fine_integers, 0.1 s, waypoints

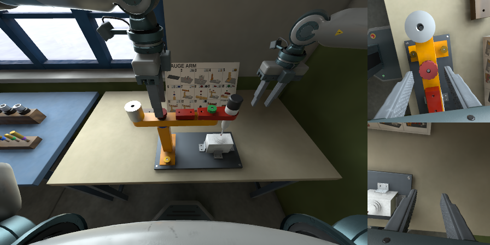R 531 -328 219, 0 0 -100, -3 -100 0, 46. L 425 75 299, 0 0 -100, 100 1 0, 60. Base. Head 0 50. Camera 132 0 566, 64 0 -77, 0 -100 0
53075,-32850,21896,-31388,438,9,4581,42531,7517,29922,-22121,-22306,-13,6007,0,0,0,7,8714

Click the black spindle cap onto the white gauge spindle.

53076,-32907,21898,-31396,430,111,4581,42461,7743,27271,-22091,-22319,-265,6007,-8,-3,1,-4,8713
